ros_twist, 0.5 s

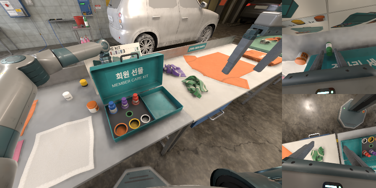R 410 -440 1161, 0 0 -100, 0 100 0, 128. L 638 109 922, -38 -13 -92, 33 -94 0, 44. Base. Head -7 45. Camera 136 -11 1349, 70 -8 -71, -12 -99 0

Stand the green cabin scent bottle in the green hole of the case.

right_twist: {linear: {x: 0.000, y: 0.000, z: 0.000}, angular: {x: 0.00, y: 0.00, z: 0.00}}
right_gripper: {position: 0.128}
left_twist: {linear: {x: -0.001, y: -0.001, z: -0.001}, angular: {x: 0.00, y: 0.00, z: 0.00}}
left_gripper: {position: 0.040}
cmd_vel: {linear: {x: 0.000, y: 0.000}, angular: {z: 0.000}}
head: {pan: 0.00, tilt: 0.00}
